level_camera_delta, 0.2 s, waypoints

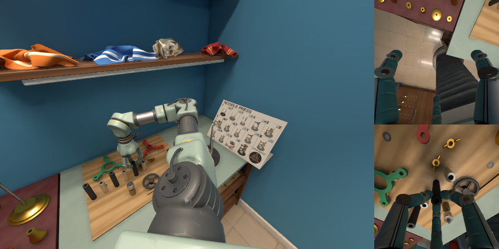R -273 520 454, 0 100 0, 75 0 -67, 16, tips 0 -17 146, 14 8 146, -14 8 146. L -421 298 -20, 0 100 0, 10 0 99, 142, tips 0 82 147, 71 -41 147, -71 -41 147. Base. Head -84 32. Camera 623, 0 53 85, 100 0 0

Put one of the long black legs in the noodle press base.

R500481500500500500485t500508497i489494494m510495495 L500500500 B500500500
